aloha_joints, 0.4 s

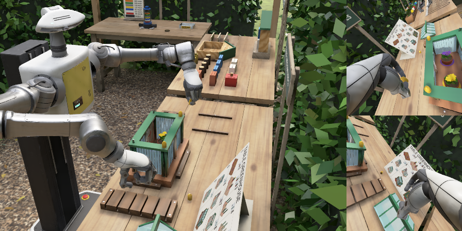R joints 68 104 -70 121 101 -42 3, 557 -442 241, 0 1 -100, 86 50 0, 19, tips 16 26 122, 17 76 123, 7 47 80, -11 44 71. L joints 60 58 -42 124 78 -73 21, 593 128 248, 0 0 -100, -59 81 0, 3, tips 17 -37 122, 19 -64 123, 7 -49 68, -11 -47 60. Torso joints 673. Base. Camera 879 -1186 926, -24 84 -48, 96 26 -1
[1.055, 1.017, -0.731, 2.168, 1.356, -1.275, 0.361, 0.03, 0.017, -0.037, 0.122, 0.019, -0.064, 0.123, 0.007, -0.049, 0.068, -0.011, -0.047, 0.060, 1.182, 1.822, -1.216, 2.110, 1.764, -0.739, 0.048, 0.19, 0.016, 0.026, 0.122, 0.017, 0.076, 0.123, 0.007, 0.047, 0.080, -0.011, 0.044, 0.071, 0.673, 0.000, 0.000, 0.000]

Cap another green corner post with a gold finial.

[1.056, 1.015, -0.732, 2.159, 1.358, -1.274, 0.355, 0.00, 0.018, -0.048, 0.118, 0.021, -0.053, 0.118, 0.007, -0.048, 0.068, -0.011, -0.046, 0.060, 1.182, 1.815, -1.217, 2.103, 1.762, -0.741, 0.048, 0.18, 0.016, 0.026, 0.122, 0.017, 0.076, 0.123, 0.007, 0.047, 0.080, -0.011, 0.044, 0.071, 0.673, -0.110, -0.001, -0.001]
